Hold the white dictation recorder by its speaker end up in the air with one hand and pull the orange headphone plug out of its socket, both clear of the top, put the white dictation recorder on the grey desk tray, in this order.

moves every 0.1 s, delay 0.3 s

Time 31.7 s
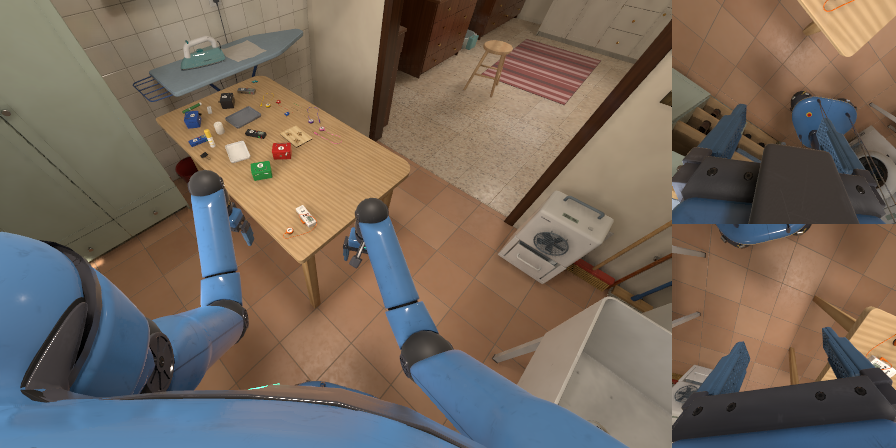C554 R519690352500600500403500524094e541644276 L421682367500600500597500476094e439649293

hold
B500502499
B501506497
B501511494
B502517491
B503523488
B503529486
L498501501 B504534483
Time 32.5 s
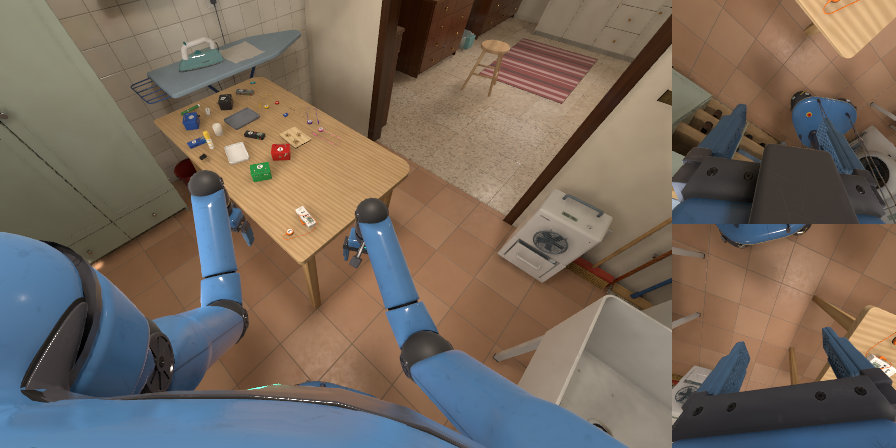C554 R519690352500600500403500524094e540644276 L420682367500600500597500476094e439649293

B505538480
B505542478
B505546476
B506550474
B507553473
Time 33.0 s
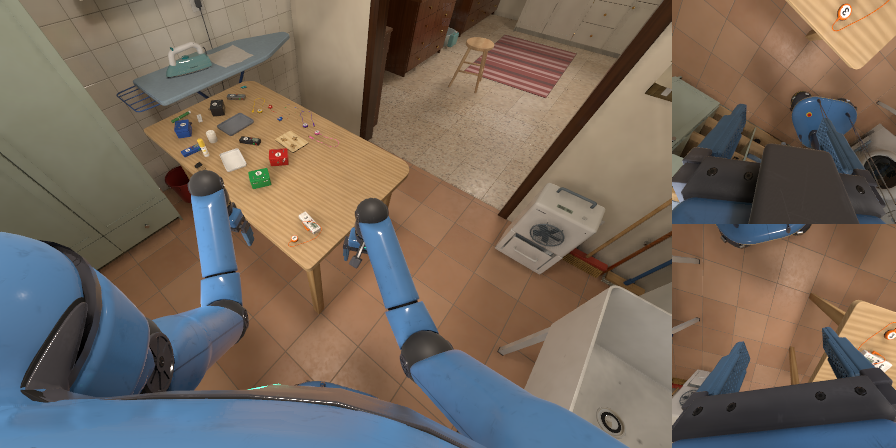C554 R519690352500600500403500524094e540644276 L421682367500600500597500476094e439649294

B508556472
B508557470
B508559469
B508560469
B508560469
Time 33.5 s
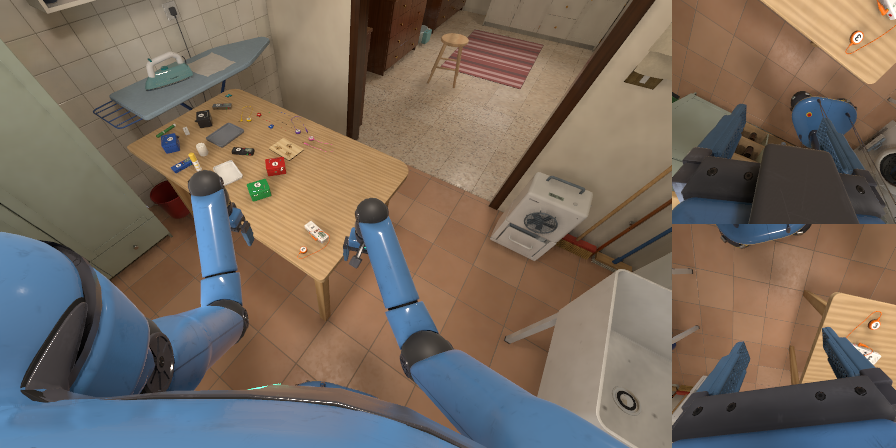C554 R519690352500600500403500524094e543644276 L421682367500600500597500476094e442649292

B507559469
B507559470
B508558471
B508556471
B507553472
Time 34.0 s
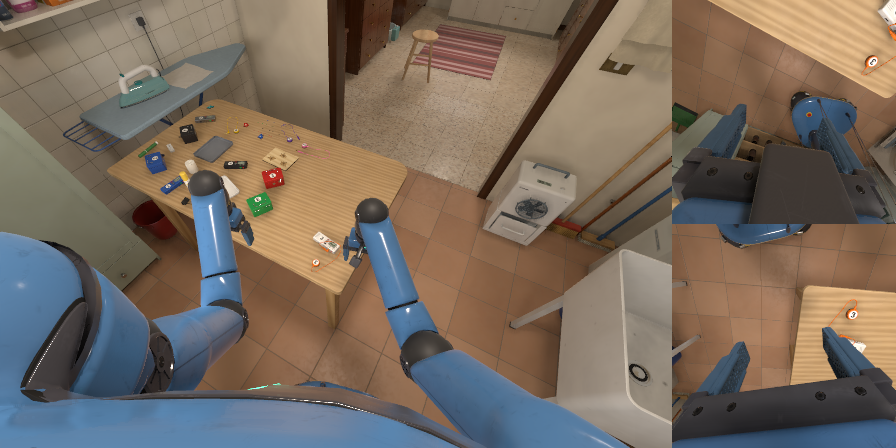C554 R519690352500600500403500524094e541644276 L421682367500600500597500476094e440649294

B506550474
B506547476
B505543478
R501499499 B505539480
B504534482
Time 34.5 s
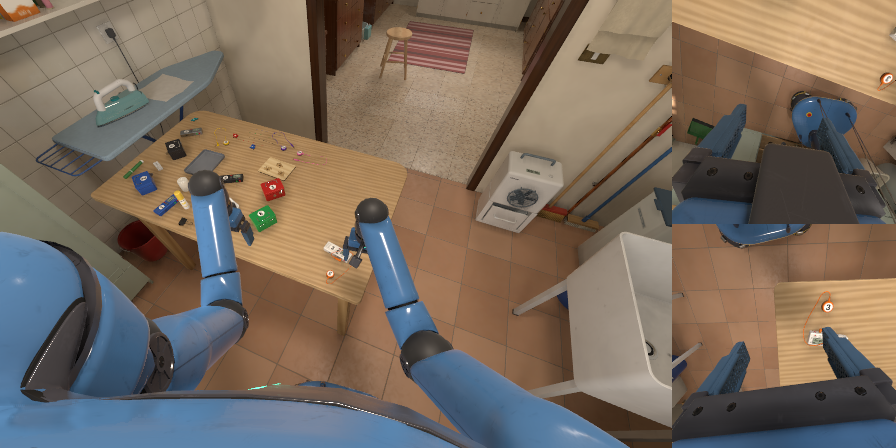C554 R519691352500600500403500524094e541644276 L421683367500600500597500476094e440649293

B503529485
B503524488
B502518490
B501512493
B501507497
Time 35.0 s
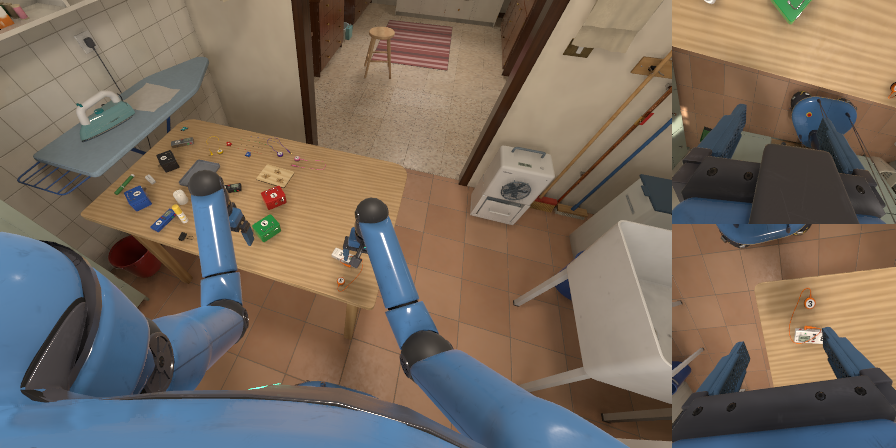C554 R519690352500600500403500524094e542644275 L421683367500600500597500476094e441649292

hold
hold
hold
hold
hold
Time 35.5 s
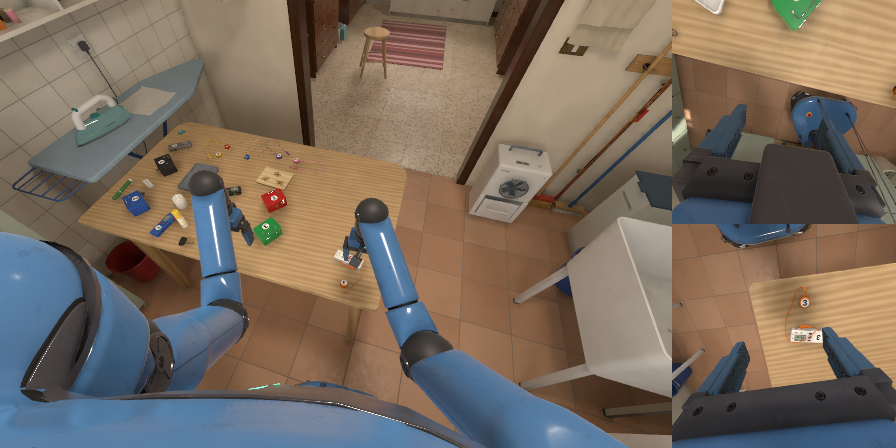C554 R519690352500600500403500524094e541644276 L421682367500600500597500476094e440649293

hold
R499500500501501502480 L506501501500497500490
R498499500503502505460 L515502502500494500480
R497499500504503508500 L523504502500491500500
R496499500505504510460 L529505502500488500470
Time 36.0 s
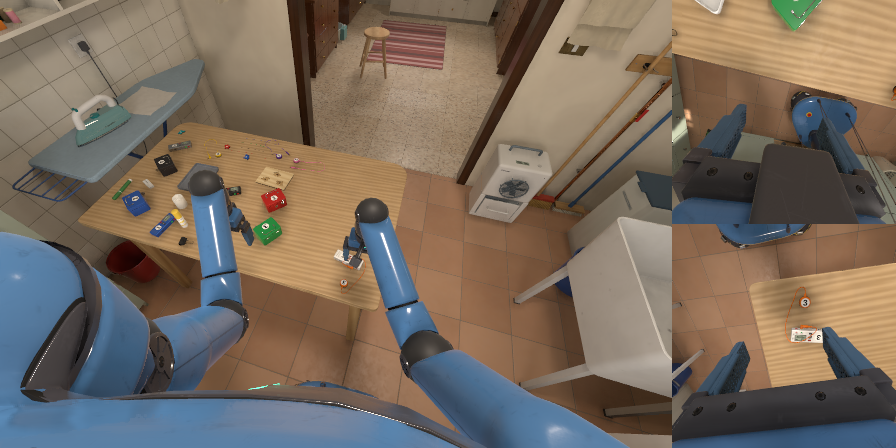C554 R519690352499600501403499525094e541645275 L422683367500600500597500478094e440649293

R495499501506505512500 L536506504500485500500
R493500501507506514460 L540507505500483500500
R493499501507506515467 L541508504500483500500
R493498501507506515500 L541508504500483499500
R494498501507506515500 L541507505500482499500
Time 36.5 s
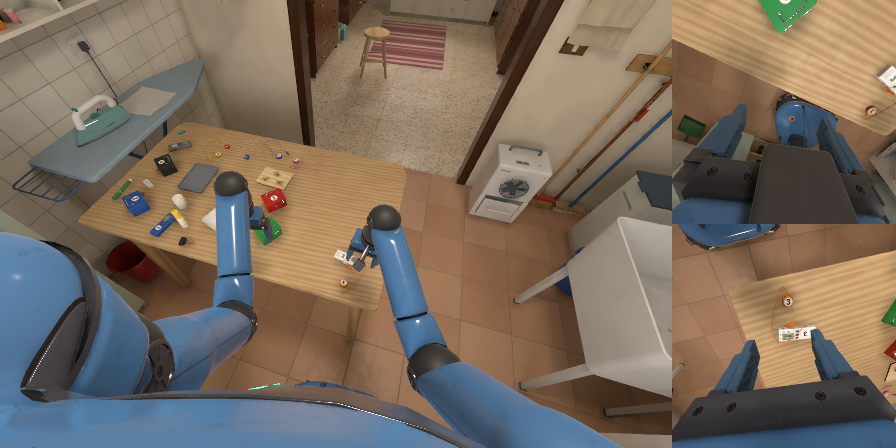C554 R516690352479597512408476532052e545648269 L439686369499600500600501502078e445650293

R494498501507507515500 L541507505500482500500
R494498501507507515500 L541507505501483500500
R494497501508506515500 L541507505501483499500
R494497501508506515500 L541507505500482499500
R494497501507506514500 L541508505500482499500
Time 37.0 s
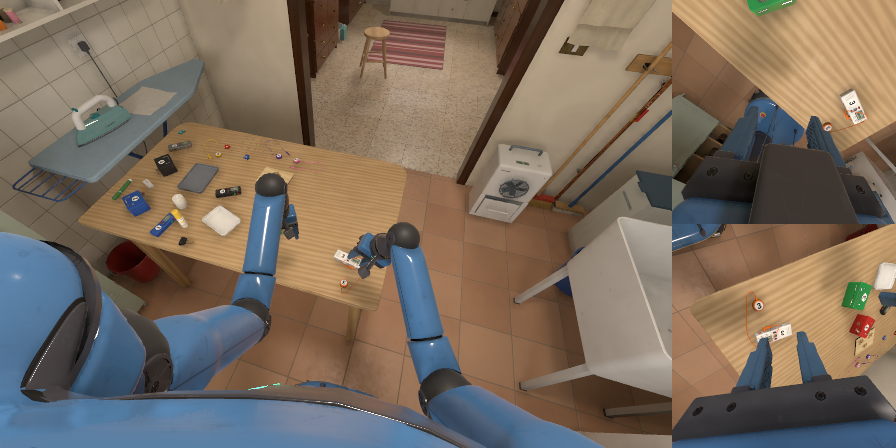C554 R512689353456585528423448537034e549652258 L462690372499600500594501535064e453649294

R495497501507506514500 L541508505500483500500
R495496501508506515500 L541507505500483500500
R495496501508506515500 L541507505501482499500
R495496501507506514500 L541507504501482499500
R496497501506506513500 L538506504500484500500
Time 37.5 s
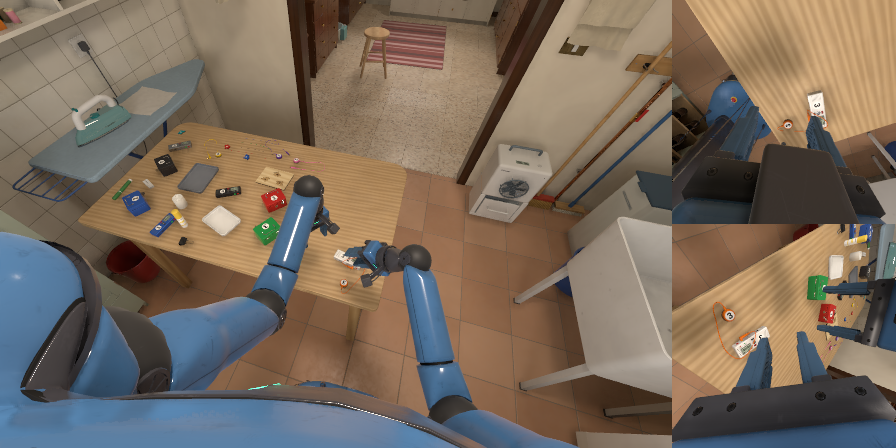C554 R510688354440567544443426536034e551655250 L483694374499600499579501562064e459647298

R497497500506505512500 L534506504500486500500
R497497500506504511500 L528505504500488499500
R498498500504504509500 L523504503500490499500
R498498501503503506500 L518503502501492499500
R498498500503502504500 L513502501501494500500
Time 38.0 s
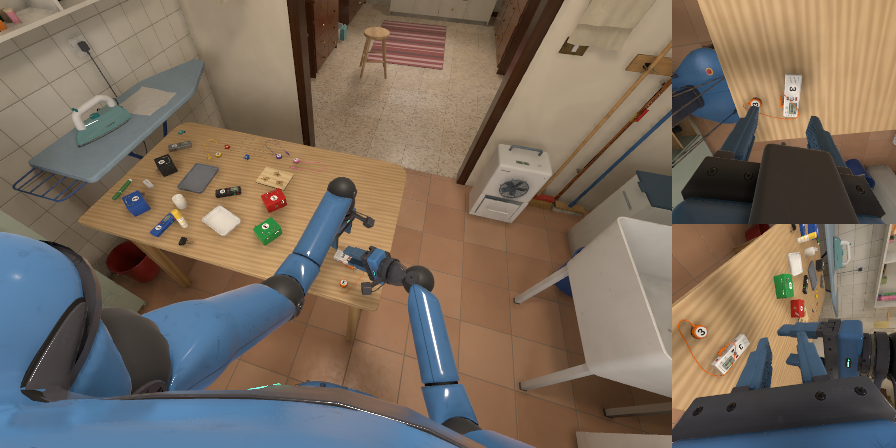C554 R507686354431544558468410530034e552656241 L503698377499600500556501583064e469641304

R499499499501501503500 L507500501500497500500
hold
hold
hold
R500502500 L499502500
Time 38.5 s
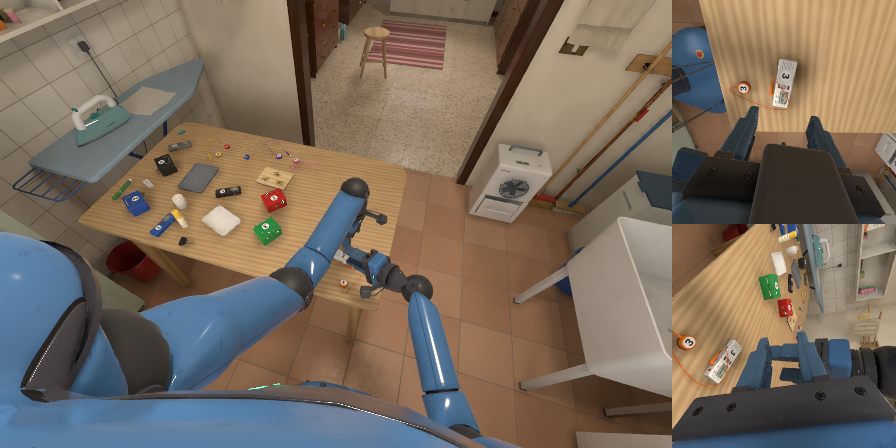C554 R507685355430535562478406527034e552656238 L511700378500600500546500589064e474638307

R500508500e500508500 L500508499e500509499
R500516500e500517499 L500516499e500518499
R500522500e500521499 L500522500e500522500
R500525500e500521500 L500526501e500521500
R500524500e500521500 L500524500e500521500
R500522500e500521500 L500521500e500521500
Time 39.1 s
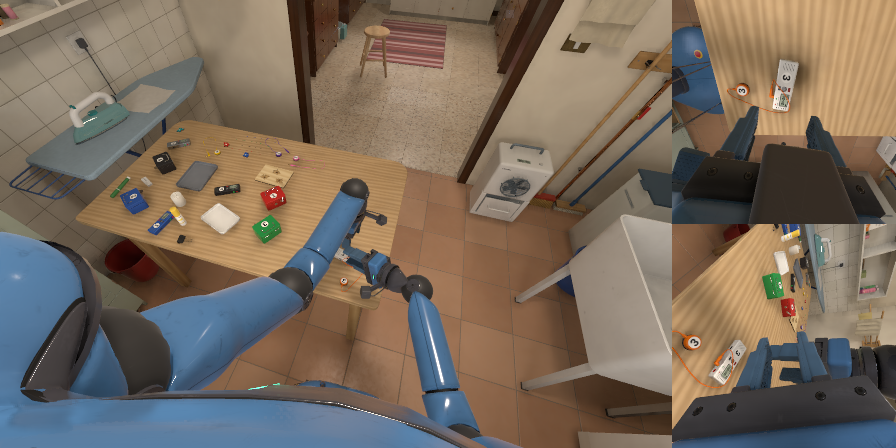C554 R507686355430535562478407528034e552655239 L511700378500600500546500589064e474637307

R500520500e500521500 L500520500e500521500
R500518499e500521499 L500519500e500521500
R500513499e500521498 L500513500e500521499
R500506500 L500505500
hold
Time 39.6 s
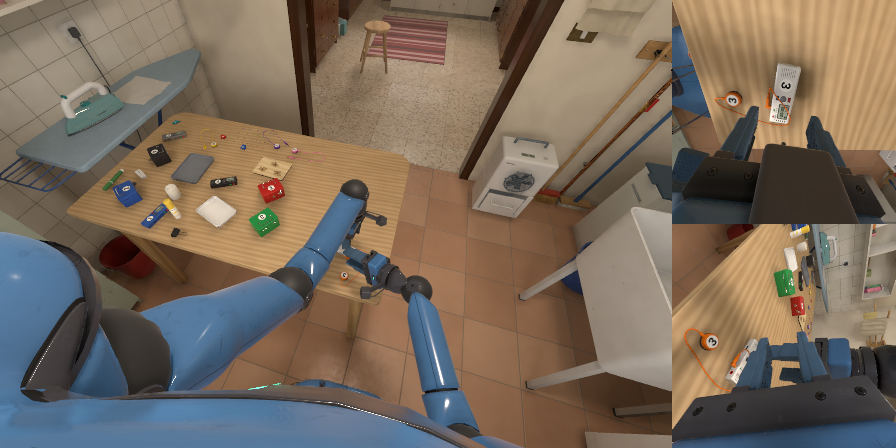C554 R507686355430535562478406527034e552655239 L511701378500600500546500589064e474637307

hold
hold
hold
L494505502500500500484
L487511505
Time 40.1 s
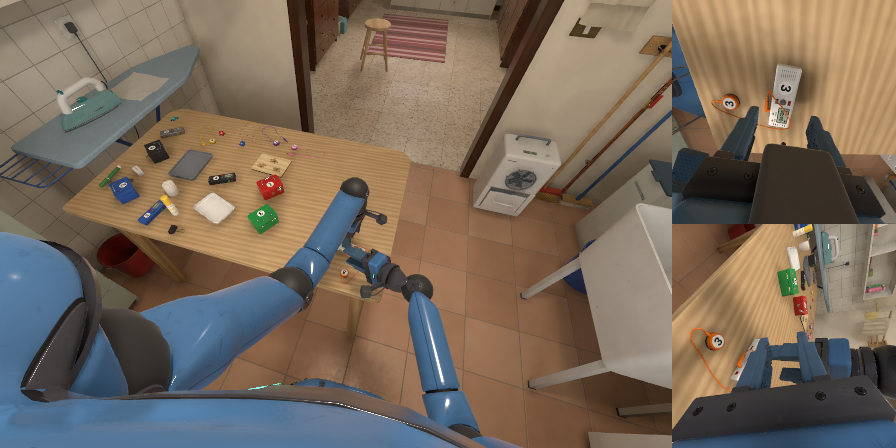C554 R507685355430535562478407528034e552656238 L511700378500600500546500589064e474638307

L482516508
L480519510
L483521508501499500500
L489520505
L495518502
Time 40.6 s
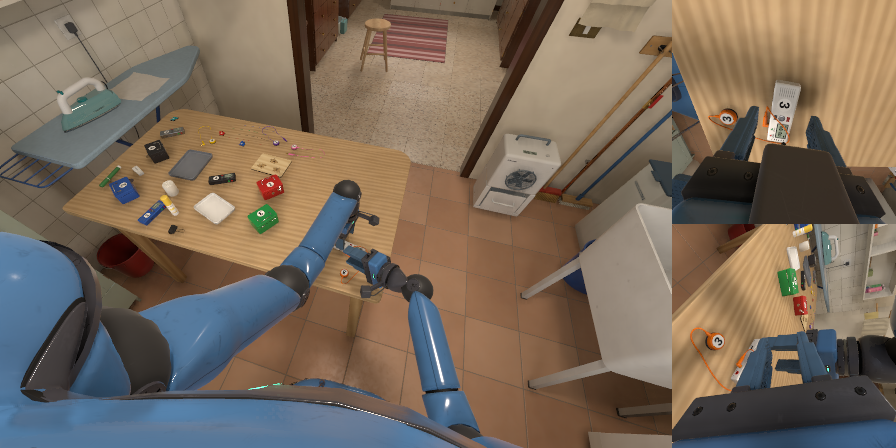C554 R507685355430535562478407528034e552656238 L504706381500600499546500589051e471638309

L499516501
L501512500
L500508500
hold
hold
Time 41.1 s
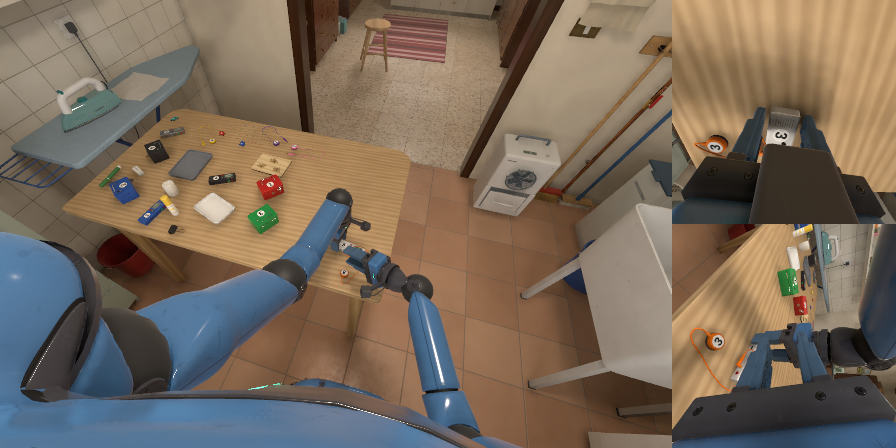C554 R507685355430535562478407528034e552656238 L501716382500600500546500589048e470636311

L500499499500500500460
L501500499500500500460
L501500500500500500460
hold
L500500500500500500460
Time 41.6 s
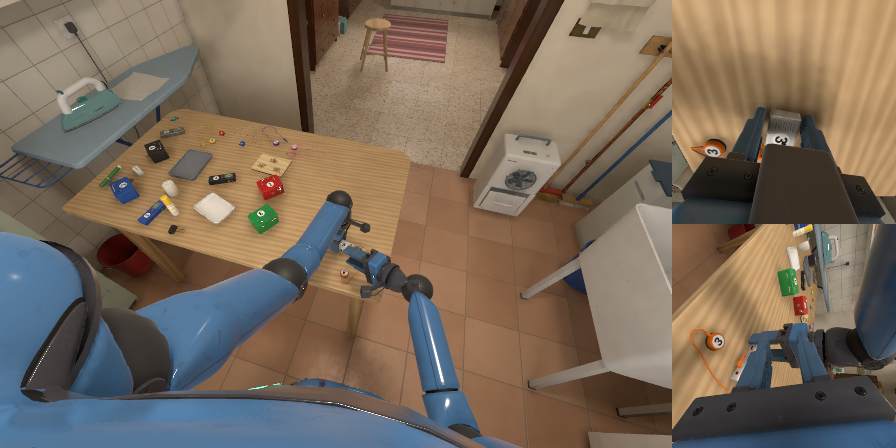C554 R507685355430535562478407528034e553656238 L501717382500600500546500589048e471636311

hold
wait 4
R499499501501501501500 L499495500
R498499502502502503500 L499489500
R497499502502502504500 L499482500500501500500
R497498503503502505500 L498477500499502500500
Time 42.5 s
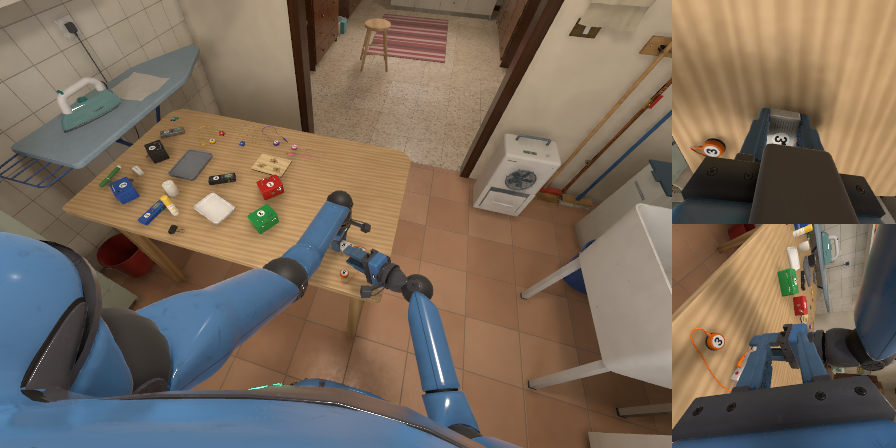C554 R507685355430535563478406527034e552656238 L501717382500600500546500589037e471636311

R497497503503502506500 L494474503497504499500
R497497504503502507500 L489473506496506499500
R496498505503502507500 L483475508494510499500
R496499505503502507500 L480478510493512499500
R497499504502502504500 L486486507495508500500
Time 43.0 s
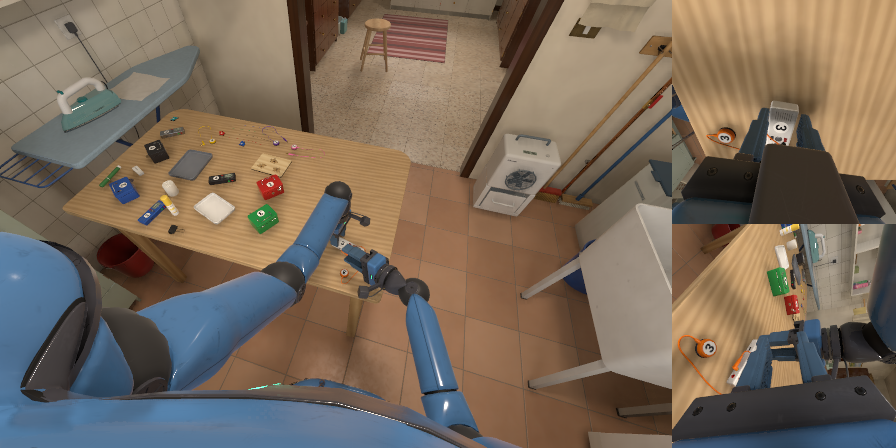C554 R505684357430525567488404523034e552656239 L499705383501600498550501587034e469637311

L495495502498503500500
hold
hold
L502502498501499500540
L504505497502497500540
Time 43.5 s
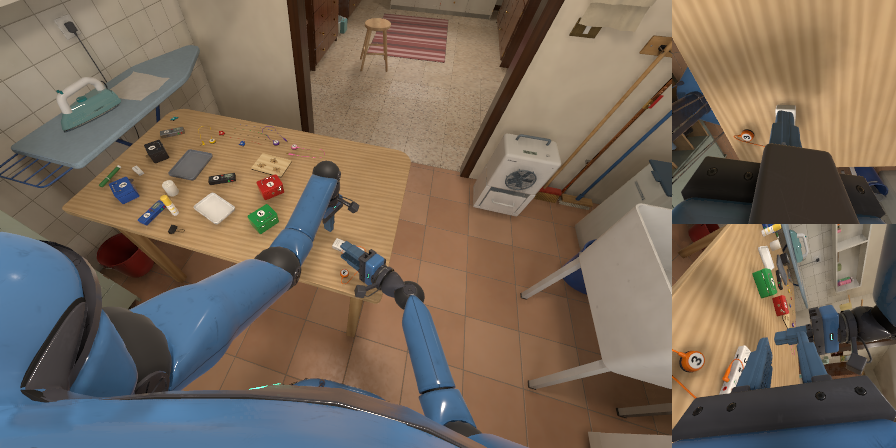C554 R504684358430517570496402520034e552656239 L492697386501600490561507579000e467633316

L507508496502495501540
L509509496503495501540
L511512494504494501540
L511514492504492501528
L510515493504493501500
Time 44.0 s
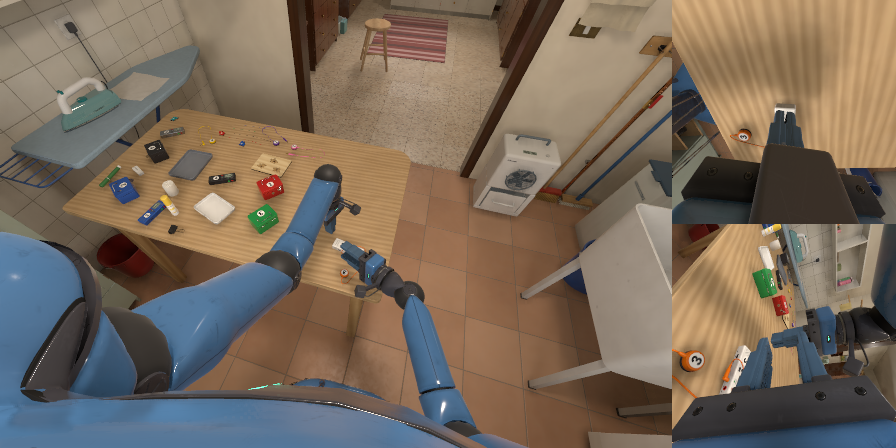C554 R504684358430517570496402520034e552656240 L495700385501600493557505582016e468635313

L509517495503494500500
L506517497502496500500
L503517498
L501516499
L500513500
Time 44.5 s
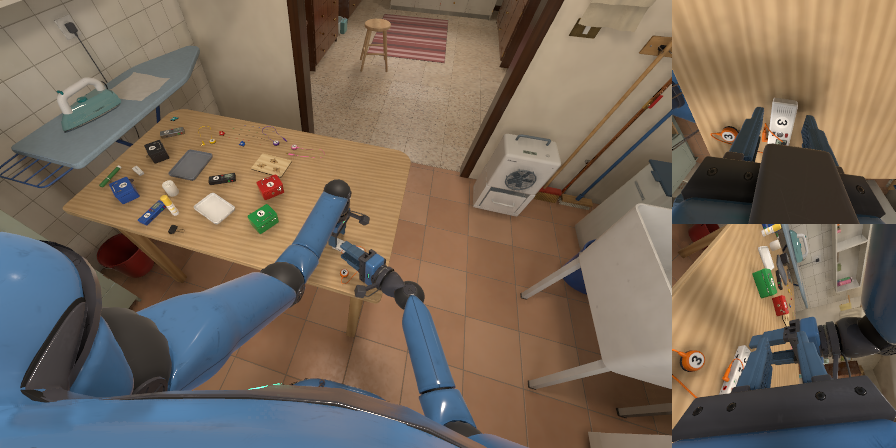C554 R504683358430517570496402520034e552656240 L500708382500600499547501588051e469638310

L500510500
L500507500
L500504500
hold
hold
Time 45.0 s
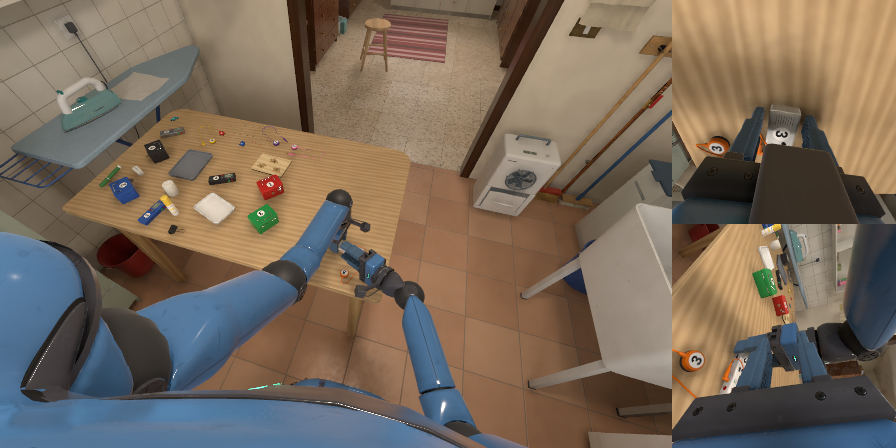C554 R504684358430517570496402520034e552656240 L500716382500600500546500589051e470636311

L500500500500500500460
L500500500500500500460
L500499500500500500460
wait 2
L500500499500500500460
L500500499500500500490
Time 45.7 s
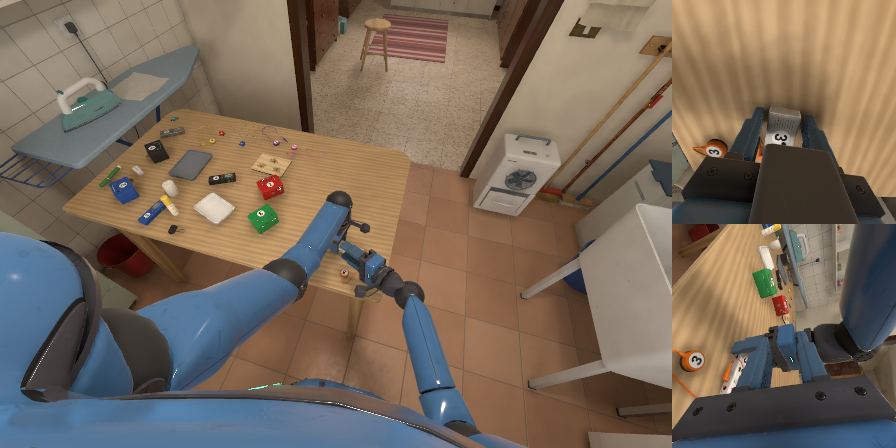C554 R504684358430517570496402520034e552656240 L500717382500600500546500589051e471636311

L500500500500500500490
L500500500500500500490
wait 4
R499500501 L500495500
R498500503500500501500 L499489500
R497500503 L499482500
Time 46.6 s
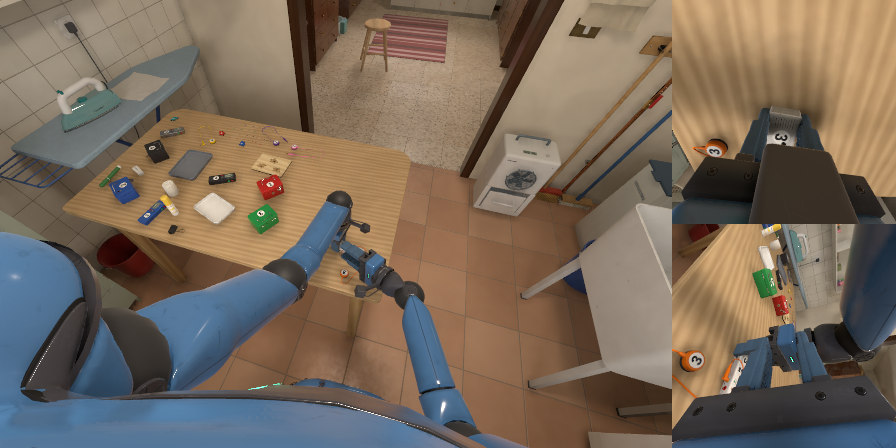C554 R504684358430517570496402520034e552656240 L500717382500600500546500589037e471636311

R497500503501501501500 L498477501499501500500
R497500502 L494473503498504499500
R498500502500500501500 L489472505496507499500
R498500503500500501500 L485475508494510499500
R498500503 L482478511493512499500
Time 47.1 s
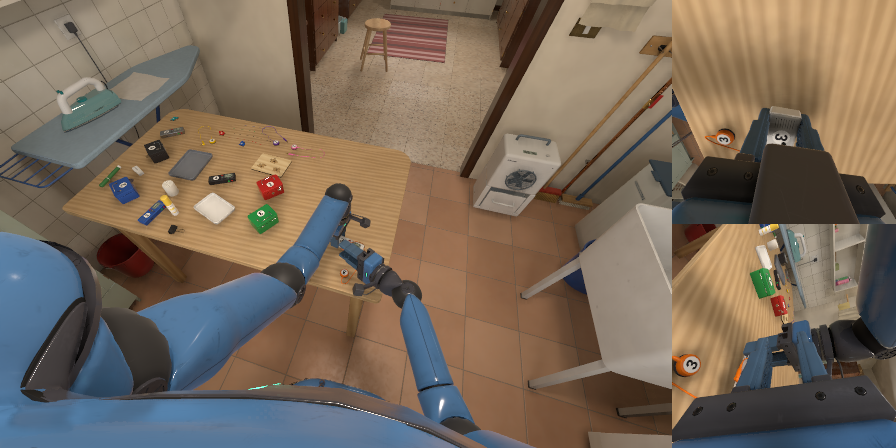C554 R503684360431516570498402519034e552656241 L500708382500600499547501588037e470638309

R498500502500500501500 L482481510492512499500
R498500502 L484482508493510499500
R498500502500501501500 L486485506495509500500
L489488505496507500500
R498499501 L492491504497505500500
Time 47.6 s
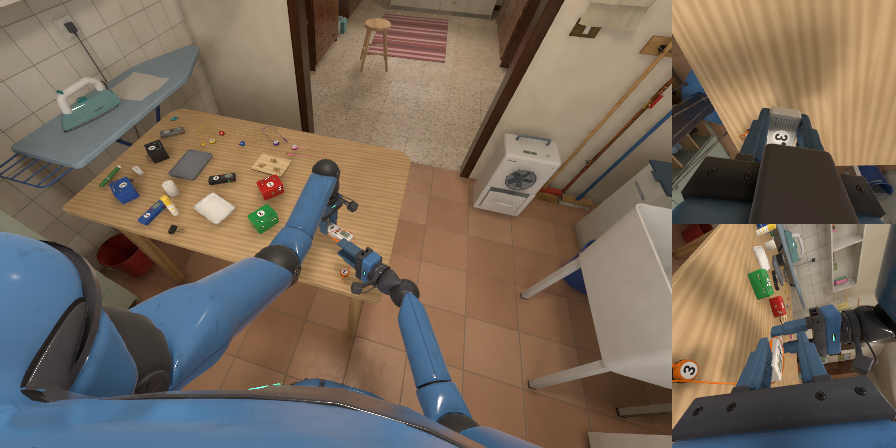C554 R501684361430515570499402520034e552656243 L490695387501599486565510575037e467631319

L494493502498504500500
R499500501 L497496501
hold
hold
hold
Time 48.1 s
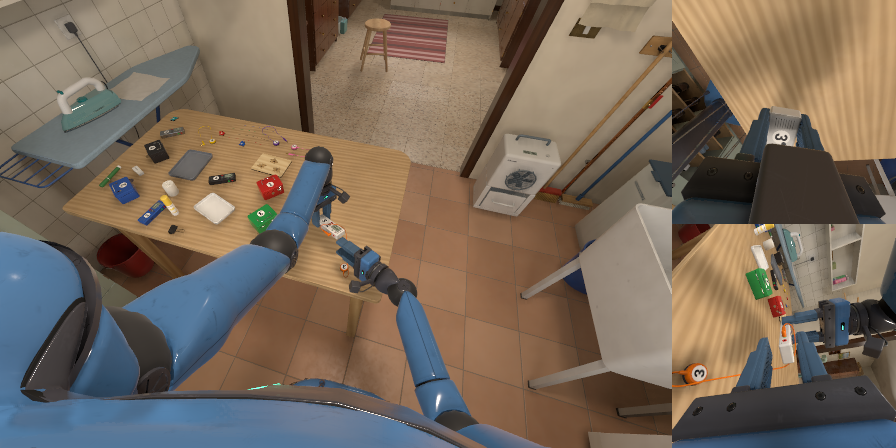C554 R501684362431514571500402519034e551656244 L486690389499598482572513568037e466627323

hold
hold
hold
R495501504501500501500
R490502509
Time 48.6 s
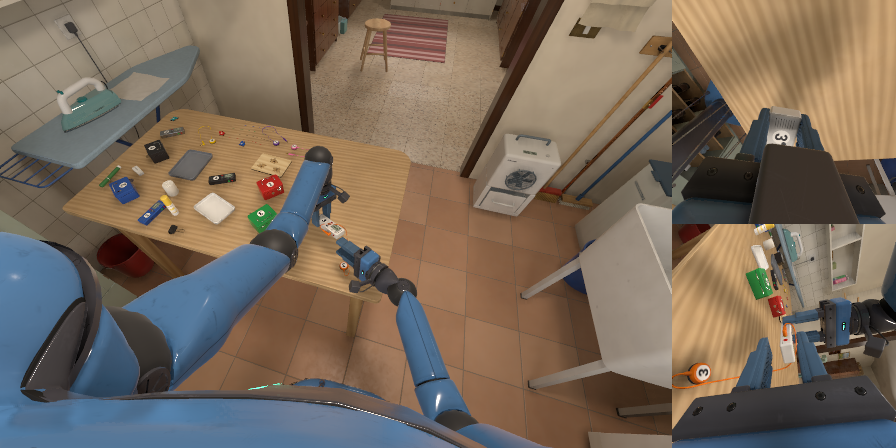C554 R501684362431514571500402519034e551656244 L486690389499598482572514568037e466627323

R486502514501500501500
R483503517501500501500
R482504517501500501500
R483503516
R485502514 L500499500
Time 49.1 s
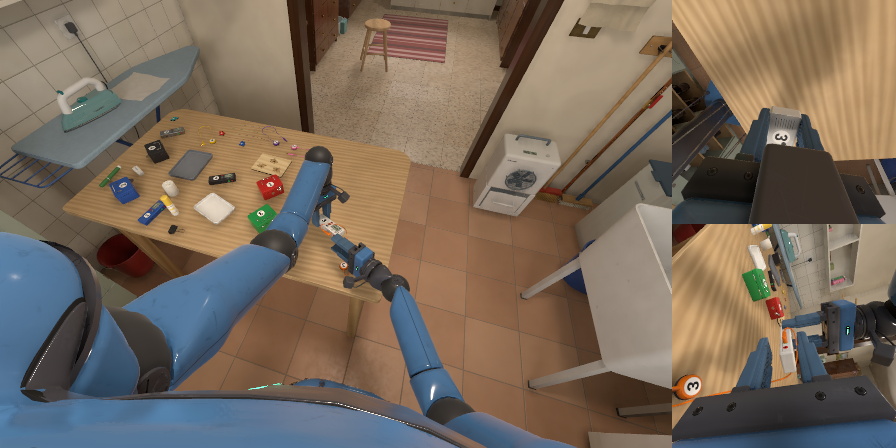C554 R496685367430512571502402518034e550655249 L486690389499598482572514568037e466627323

R489502511
R492501507500500500500
R495500504
R498500502
hold
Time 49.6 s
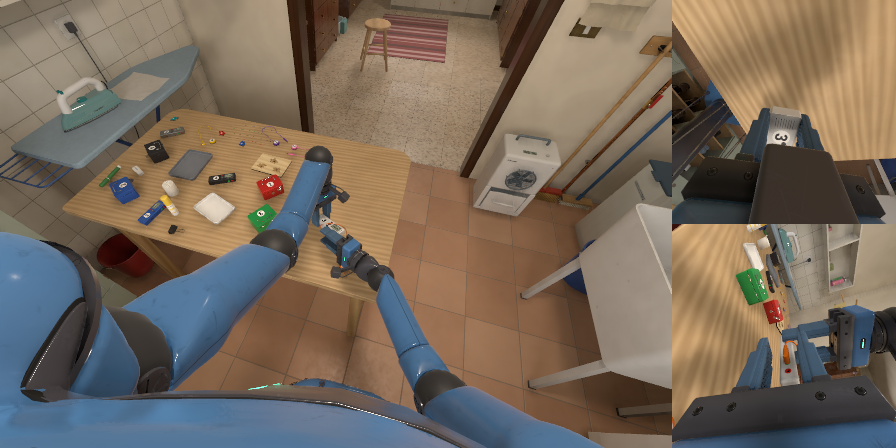C554 R488687375430511571502401517034e546652260 L486691389499598482572514568037e466627323

hold
R500499500500500500466
hold
hold
R500500499
hold
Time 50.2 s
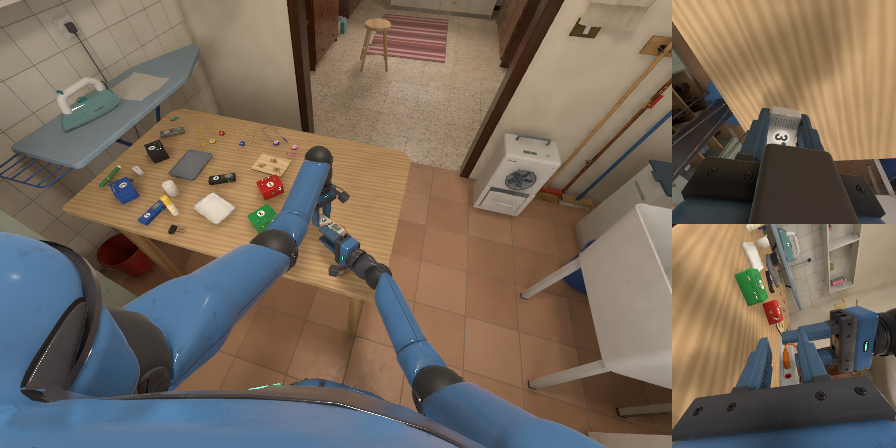C554 R487687376430511571503402517030e546651262 L486690389499598482572514568037e466627323

hold
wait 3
L501499501500499499500
R499499498
L502499502500498500500
hold
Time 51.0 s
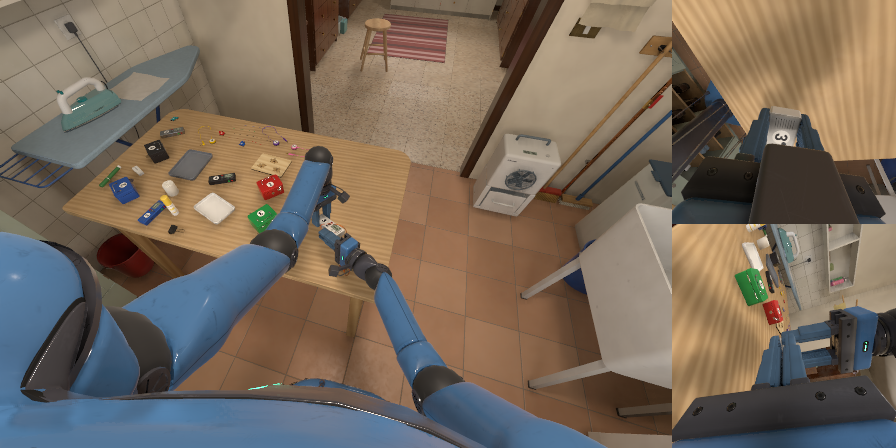C554 R487687376430511571502401517006e546651262 L486691389499598481572513568037e466627323

R497499497 L502499503
L502499503501497499500
R497499496 L503499503
R496500496 L503499503502497500500
R497500497 L502499502501497500500
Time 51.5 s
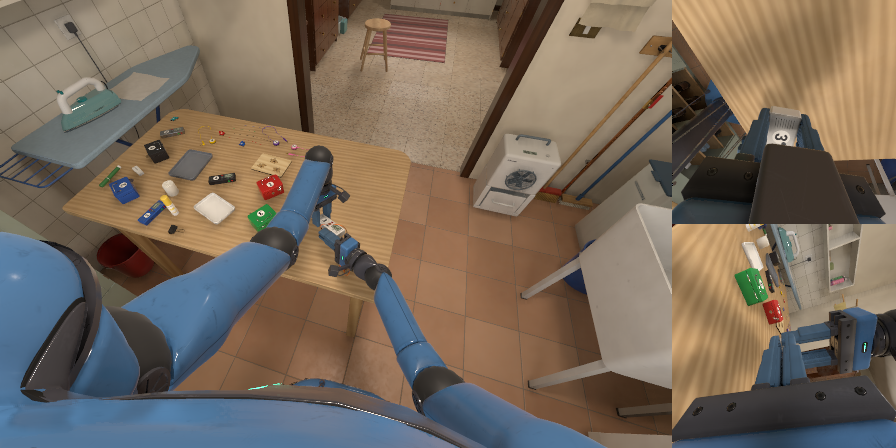C554 R487686376431511571503402517006e545651261 L486691389500598481571514569037e466626324

R497499496 L501500501
R496498495
R497499496 L500499500
hold
R500499500
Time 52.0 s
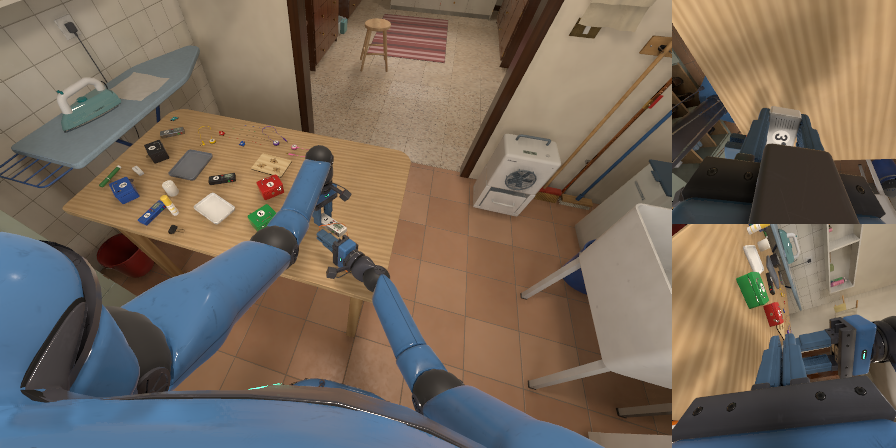C554 R485686373430511571502402517006e545652259 L487691391501598482569513571037e466626324

hold
hold
hold
R495499495 L497500503502500501500
R492498491 L492501506503501501500
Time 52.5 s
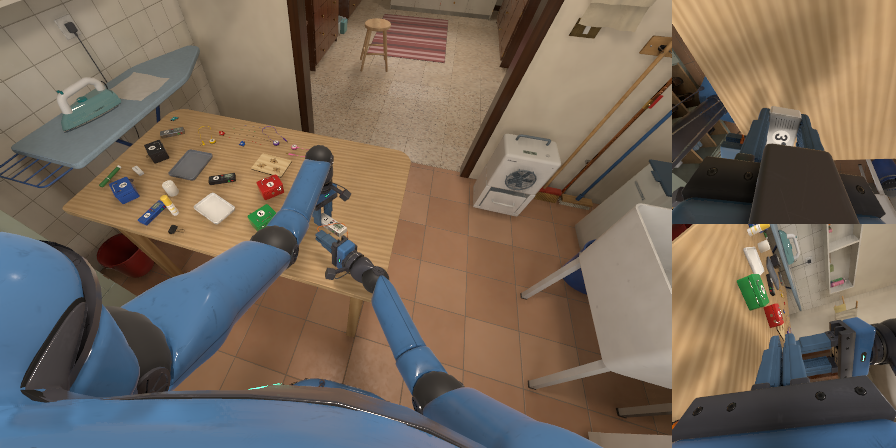C554 R484686373430511571502402517006e545652259 L487691391501598482569513571037e466626324

R494499493 L486502511505501501500
L480503517508501502500
L474505523511502503500
L469506525512503503500
R502501500498500501500 L464503519510505503500
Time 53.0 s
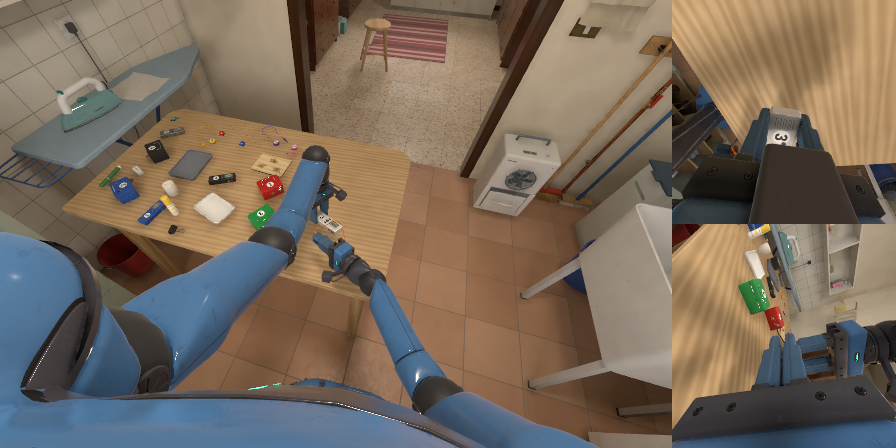C554 R482686371430511571502401517006e545653257 L481692396498599490570508571037e464626324

R504502500496501502500 L462500508506508501500
R507503500493501502500 L462496495502511499500
R509505499491502502500 L462494484498514498500
R511507499488503503500 L464493481496514498500
R513508499486504504500 L468493483496512498500
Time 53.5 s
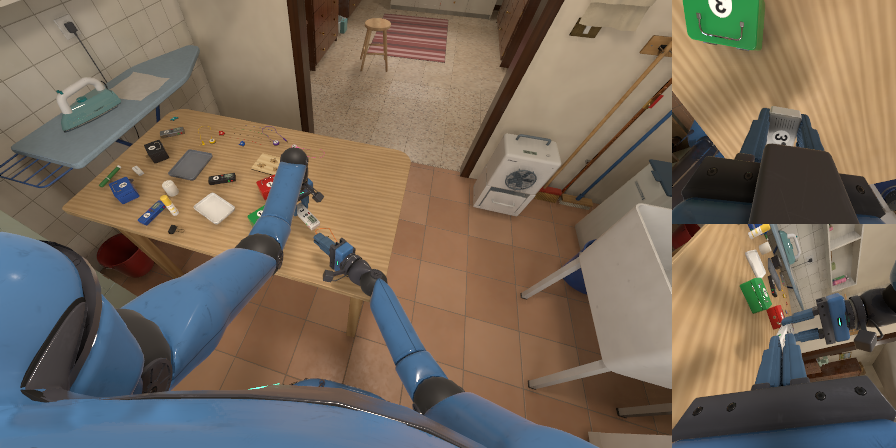C554 R484687371431513571505403523006e546653257 L462693403496600505578500562037e455632320

R515508500485504505500 L473494485496511498500
R515510500484503505500 L477495488497509499500
R515510500484503505500 L483496491498506499500
R515509499484503504500 L488498493498505499500
R514509498484504504500 L493498496
